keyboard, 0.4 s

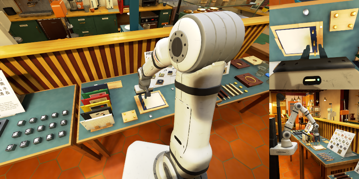R 58 593 441, 0 100 1, -96 0 -29, 30. Base. Head 9 49. Camera 667, 0 75 66, 100 0 0

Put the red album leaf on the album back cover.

> r8
